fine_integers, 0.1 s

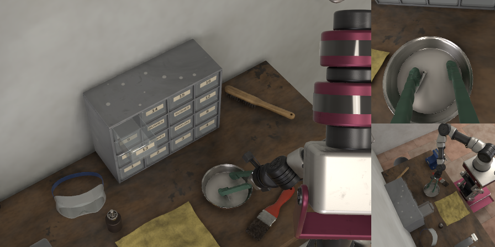R 522 -98 31, 59 26 -77, 41 -91 0, 54. Camera -264 580 1702, 51 -33 -80, -56 -83 -1
52224,-9788,3150,-27648,-5852,-10031,5406

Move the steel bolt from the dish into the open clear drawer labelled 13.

52212,-9717,3505,-27497,-6194,-9970,5406
